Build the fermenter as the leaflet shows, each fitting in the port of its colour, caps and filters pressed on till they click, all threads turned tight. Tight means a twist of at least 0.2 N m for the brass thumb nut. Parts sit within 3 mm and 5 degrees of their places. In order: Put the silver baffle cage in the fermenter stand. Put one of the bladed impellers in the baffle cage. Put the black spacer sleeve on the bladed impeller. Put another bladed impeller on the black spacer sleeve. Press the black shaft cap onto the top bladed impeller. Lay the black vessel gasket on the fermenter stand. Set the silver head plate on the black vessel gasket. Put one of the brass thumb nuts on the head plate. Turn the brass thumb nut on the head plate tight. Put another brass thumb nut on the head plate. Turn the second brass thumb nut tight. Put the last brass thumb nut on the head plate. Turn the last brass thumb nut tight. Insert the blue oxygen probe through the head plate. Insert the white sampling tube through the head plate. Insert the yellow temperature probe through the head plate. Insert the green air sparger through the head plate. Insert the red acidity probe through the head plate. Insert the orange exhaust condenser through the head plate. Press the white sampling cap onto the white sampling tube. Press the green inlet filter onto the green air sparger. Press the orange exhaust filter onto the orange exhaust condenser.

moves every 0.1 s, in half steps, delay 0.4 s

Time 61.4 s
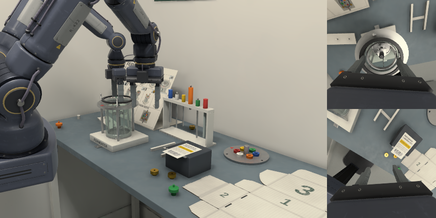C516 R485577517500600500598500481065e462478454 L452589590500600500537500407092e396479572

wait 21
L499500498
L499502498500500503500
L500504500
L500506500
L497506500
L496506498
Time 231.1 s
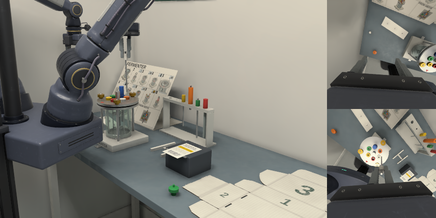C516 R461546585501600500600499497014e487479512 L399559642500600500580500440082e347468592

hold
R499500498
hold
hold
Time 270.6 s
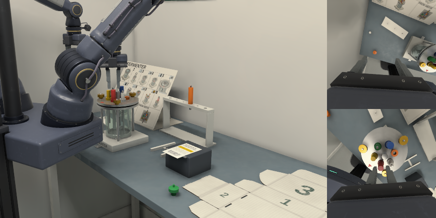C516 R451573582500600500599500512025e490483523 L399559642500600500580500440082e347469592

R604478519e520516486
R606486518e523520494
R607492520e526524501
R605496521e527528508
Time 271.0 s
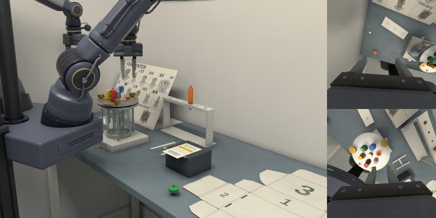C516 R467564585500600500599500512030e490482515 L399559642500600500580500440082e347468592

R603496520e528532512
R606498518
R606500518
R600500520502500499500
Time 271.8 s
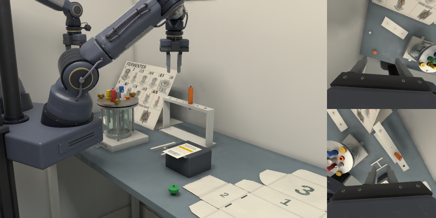C516 R513561594499600499599501512030e500493516 L399559642500600500580500440082e347468592

R507518503
R500512500
hold
hold
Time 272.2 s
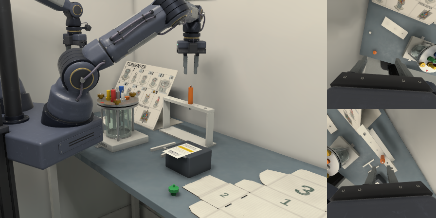C516 R527563597499600500599501512030e504499522 L400559642500600500580500440082e347468592

R499498498
hold
R497502500
R497522500e508516501
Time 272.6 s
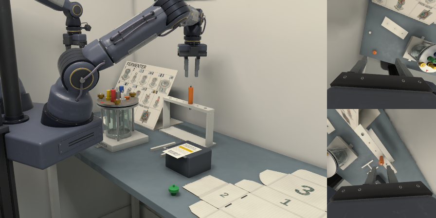C516 R528566597500600500599500512030e505501522 L399559642500600500580500440082e347468592

R497546500e514524502
R497566500e517530503
R497572500
R497564500
R497552500
R499532498
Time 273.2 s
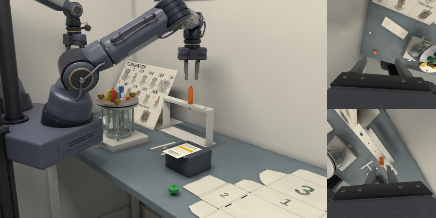C516 R528571597500600500599500512030e506503522 L399559642500600500580500440082e347468592

R498518497
R498508497
R497502500
hold
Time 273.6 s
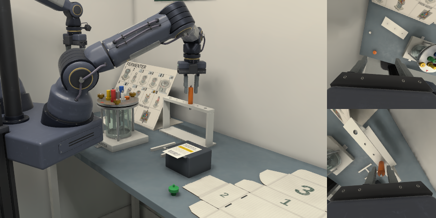C516 R528585598500600500599500512030e509508523 L399559642500600500580500440082e347468592

R499496498500500500470
hold
R499498498
hold
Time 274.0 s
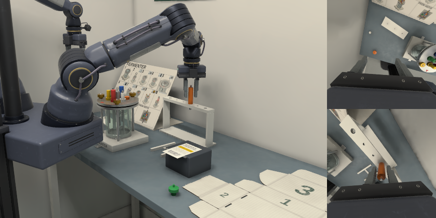C516 R528587597500600500599500512030e509509523 L399559642500600500580500440082e347468592

hold
hold
R497494500
R497472500
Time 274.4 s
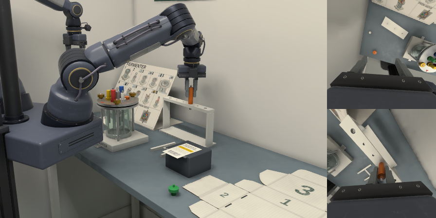C516 R528587597500600500599500512019e509509523 L399559642500600500580500440082e347468592

R497446500
R493424497e488474494
R486418498e485470493
R460432496e481466491
R432454494e479464488
R407470490e478462483
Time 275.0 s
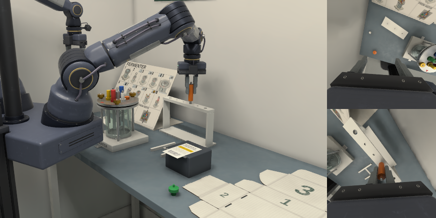C516 R528582597500600500599500512019e508507523 L400559642500600500580500440082e347468592

R397478490e478462486
R390484490500500500500e476466490
R387490489e477470495
R387492489e478472501
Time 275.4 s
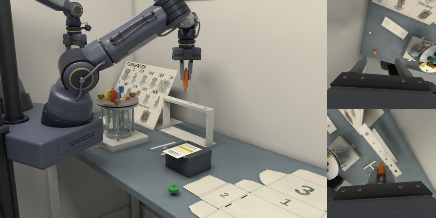C516 R520569597500600500599500512019e504499520 L399559642500600500580500440082e347469592

R391494489e479476505
R391498489e478480511
R391500489e480482517
R397500490e482486520
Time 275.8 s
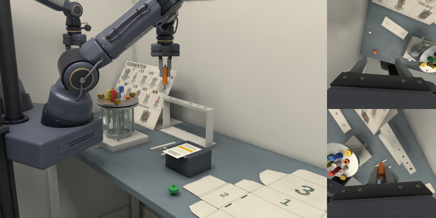C516 R498565595501600500599499512019e499492518 L399559642500600500580500440082e347469592

R414504490e486492522
R442514494
R468520496
R486520498
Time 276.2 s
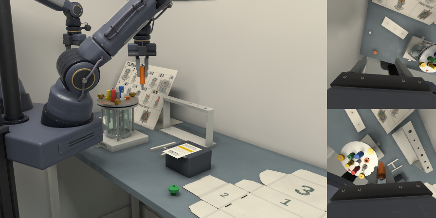C516 R475565593501600500599499512019e494487520 L399559642500600500580500440082e347468592

R496514498
hold
hold
R499498498
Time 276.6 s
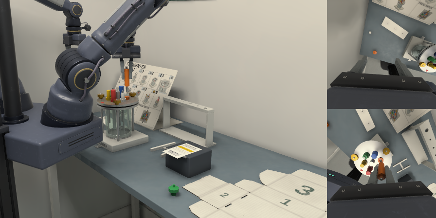C516 R462568592500600500599500512019e492486524 L399559642500600500580500440082e347468592

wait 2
R499500498
R499504498497500500500
R499506498
R499508498
R499508498
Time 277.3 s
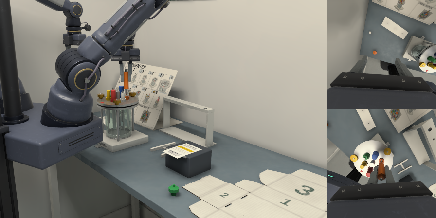C516 R462570592500600500599500512019e493486524 L399559642500600500580500440082e347468592

R498508497
R499508498
R499508498
R499508498
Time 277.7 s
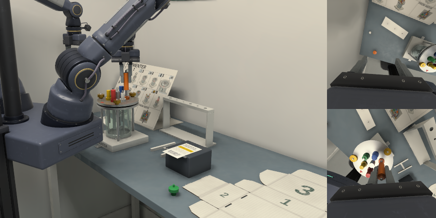C516 R462571592500600499599500512019e493487526 L399559642500600500580500440082e347468592

R499506498
R499506498
R499508498
hold
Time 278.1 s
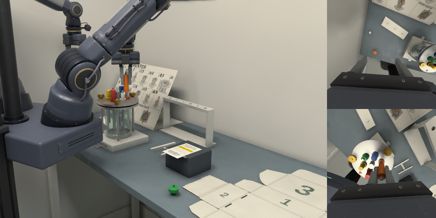C516 R462574592500600499599500512019e493488526 L399559642500600500580500440082e347468592

hold
hold
R499504498
R499512498
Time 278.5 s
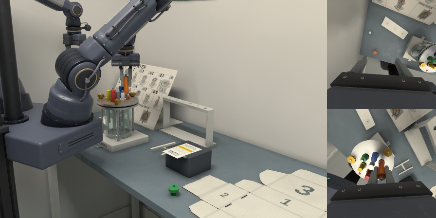C516 R461575592500600499599500512019e494488527 L399559642500600500580500440082e347468592

R499512498
R499508498500500500510
R499504498500500500507
hold
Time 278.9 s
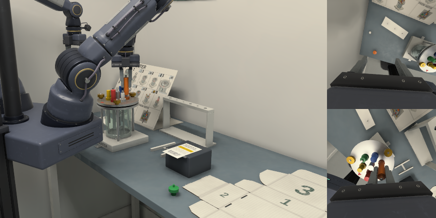C516 R462576592500600499599500512019e494489527 L399559642500600500580500440082e347468592

hold
hold
hold
R499494498
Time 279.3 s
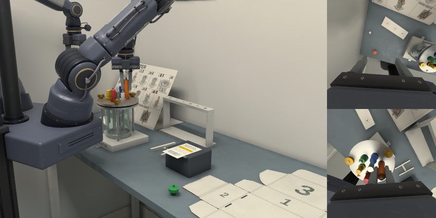C516 R462578592500600499599500512019e494490528 L399559642500600500580500440082e347468592

R498474497
R498452497e493486483
R500428497502504499500e489478474
R502420496502508499500
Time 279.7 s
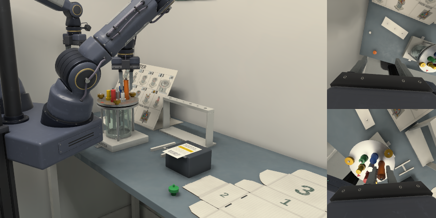C516 R462578592500600499599500512026e494490528 L399559642500600500580500440082e347468592

R507432485503512500500
R515460470501518502500
R532486445500524500500
R542506428500528500500
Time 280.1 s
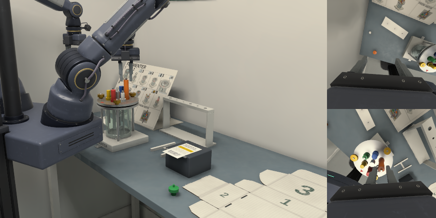C516 R462567592501600499600499510026e493486525 L399559642500600500580500440082e347468592

R545524422500530500500
R541534427500530500500
R540544432500532500500
R539548433500534500500
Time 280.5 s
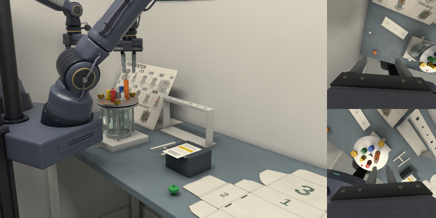C516 R467560584500600500600500495026e488480514 L399559642500600500580500440082e347468592

R539554431499536498500
R541558429499536498500e488496476
R542562428500536500500
R539560431500534500500
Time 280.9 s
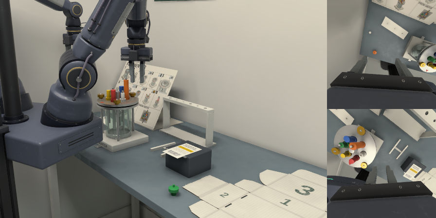C516 R476568569500600500596500473026e480474500 L399559642500600500580500440082e347468592

R535558436500532500500
R529550450500526500500
R518542467499520498500
R507534483499514498500
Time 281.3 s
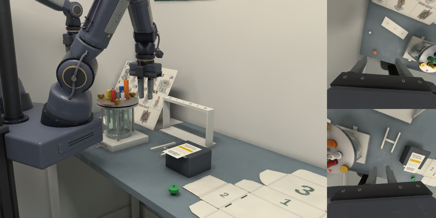C516 R484581554500600500586500449026e476472495 L399559642500600500580500440082e347468592

R500522493500510500500
R499514498500506500500
hold
hold
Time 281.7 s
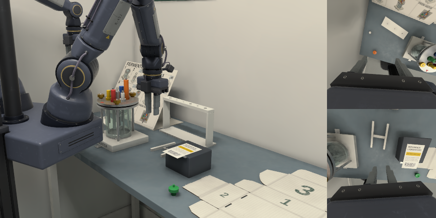C516 R490591545500600500575500434026e479474493 L399559642500600500580500440082e347468592

R499498498
hold
B499500500
B491497500
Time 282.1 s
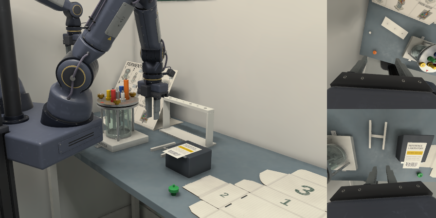C516 R490594545500600500573500431026e482476494 L399559642500600500580500440082e347468592

B477492499
B462487499
B453484499
B452484499
B458486498
B470490499
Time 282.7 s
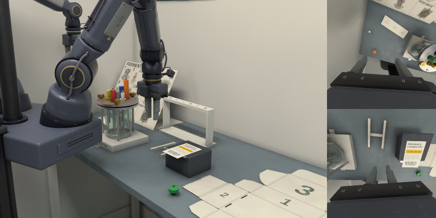C516 R489594541500600499573499431026e481476490 L399560638500600500580500440082e346468588

hold
hold
hold
hold
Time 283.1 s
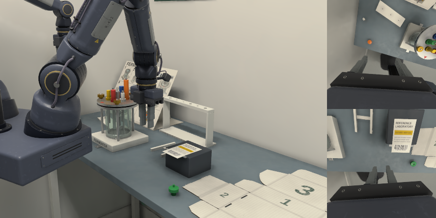C516 R485594519500600500573500431026e477476470 L395559616500600501580500439082e343468568

hold
hold
hold
hold
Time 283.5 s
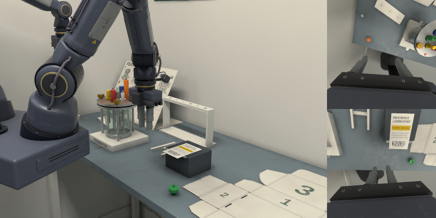C516 R485594517500600500573500431026e477476467 L395560615500600500580500439082e343468565

R503482493500504500500 L498484504500492500497
R507468485502510499491 L498468514500484500500
R517472466502514499500 L495470538502478499500
R531490446500516500490 L494490561502474499500
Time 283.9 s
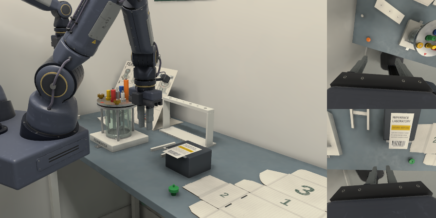C516 R485594517500600500572500431026e477476466 L395559614500600500580500439082e342468565

R542514431500518500500 L494518575502472499460
R546534426500518500500 L495540579503470498460
R543550423500520500500 L494556571506468498461
R543554426500522500500 L493562559507464500500
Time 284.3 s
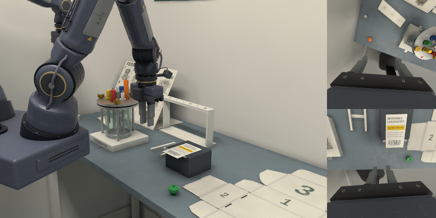C516 R487590513500600500568500427020e470472464 L395555618500600501585500447079e343468565

R541558427499524498500 L495574555506462501500
R540556432499522498500e545538473 L497580554504462499500
R535558439500520500500 L494592558504462499500
R529552448500516500500 L493592559507462500500
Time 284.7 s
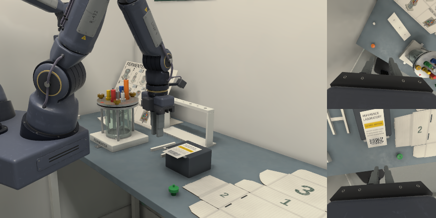C516 R496596499500600500558500418016e470473461 L394562634501600502594500467039e349474574

R518542467499512498500 L493592556507462500500
R508532484499510498500 L494592558506462498500
R501522494 L493594559504462499500
R499512498500504500500 L493592556504464499500
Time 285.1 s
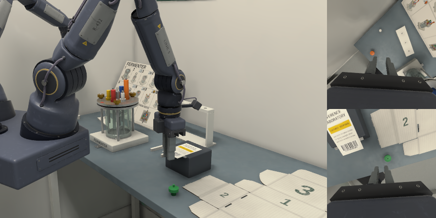C516 R504609485500600500544501410016e480481456 L393579646499600506600501494026e358482584

R499504498 L493588552506466501500
R499500498 L495580545506468501500
L496562530504476499500
L496546515503482498500
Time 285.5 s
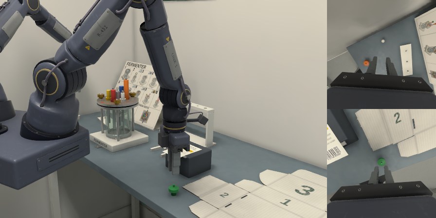C516 R507616480500600500538500407016e485486455 L392599658497600509597501522026e366497594

L499526506502488499500
L500516500
L497506500500498500500
L496502498
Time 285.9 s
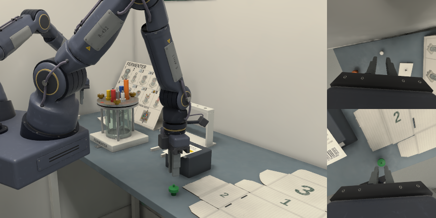C516 R507617480500600500537500407016e486487455 L391616667494599510590501544026e371513601

hold
hold
L497522500
L496544498
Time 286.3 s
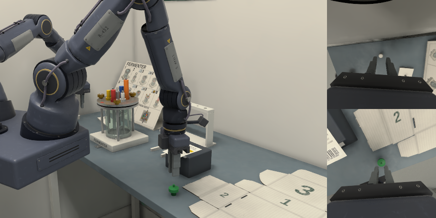C516 R507617480500600500537500407016e486487455 L392620668494599510587500549026e372516602

L496552498
L499546498502500499500
L499532498
L497520500
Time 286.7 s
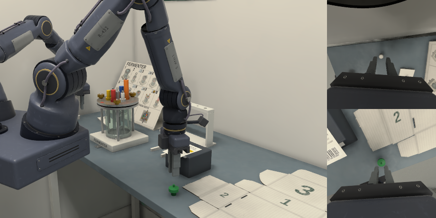C516 R507617480500600500537500407016e486487455 L391623668494599510587501549026e372518603

L498506501
hold
hold
L499498498500500500474
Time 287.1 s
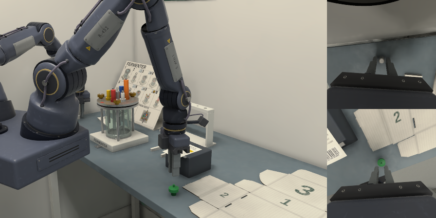C516 R507617480500600500537500407016e486487455 L391632668494599511587500549026e373524604

hold
hold
hold
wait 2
L499494498
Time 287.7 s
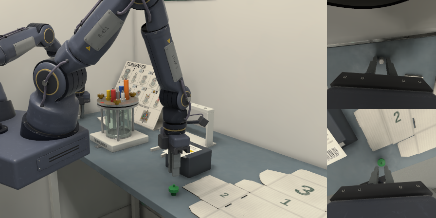C516 R507617480500600500537500407016e486487455 L391633668494599511587500549026e373525605

L501474494500506500500
L505452489500512500500
L520436473500520500500
L537428452500526500500
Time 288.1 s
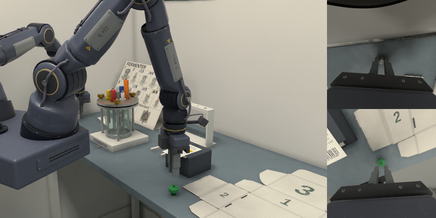C516 R507617480500600500537500407016e486487455 L391633668494599511587500549015e373525605

L548426439500528500500
L550424435500530500500
L548428436498530501500
L548428436498530501500
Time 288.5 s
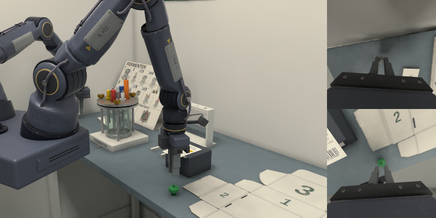C516 R507617480500600500537500407016e486487455 L393624666495599511591500541015e373517602

L550428435499530498500
L550428435499530498500
L548428436500528500500
L548428436500528500500
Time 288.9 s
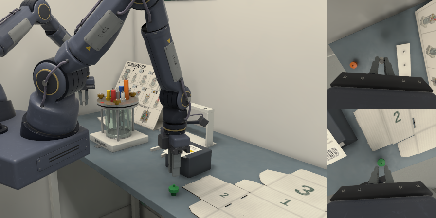C516 R507617480500600500537500407016e486487455 L403609653497599513598500521015e375501593

L549428434500530500500
L547430435498530501500
L548428436498528501500
L550430435500528500500
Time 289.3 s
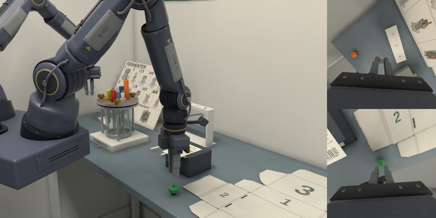C516 R507617480500600500537500407016e486487455 L414594640500599513600500500015e374489583

L551432434500530500500
L552436431499532498500
L556442426499532498500
L557452425500532500500
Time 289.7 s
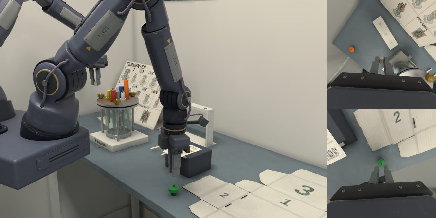C516 R507617480500600500537500407016e486487455 L425579626502599512598500478015e373481574

L559464421500530500500
L561478417500528500500
L563494416500530500500
L561510420500532500500
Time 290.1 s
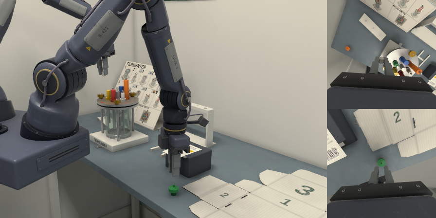C516 R507617480500600500537500407016e486487455 L437566611506599511590500457015e372476567

L546532438499532498500
L532548455499530498500
L516550474499522498500
L507544485500516500500
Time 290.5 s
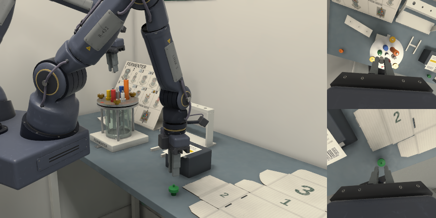C516 R507617480500600500537500407016e486487455 L450561594507599510578501438015e377475561

L501530494500510500500
L499518498
hold
hold
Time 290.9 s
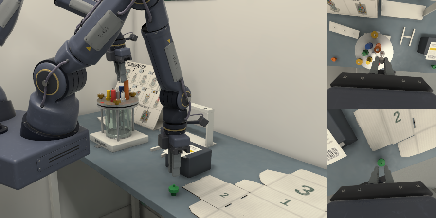C516 R507617480500600500537500407016e486487455 L458569584509599508564500423015e383479561

hold
hold
hold
L496500501500502500500
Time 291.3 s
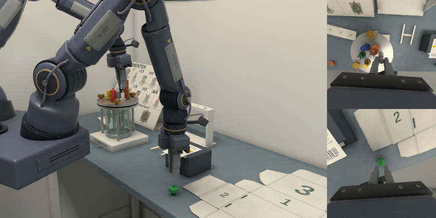C516 R507617480500600500537500407016e486487455 L459574583510599507560500420015e385480562

L494504499
L494506499
L496508498
L497510500
L497510500
L497508500
L497508500
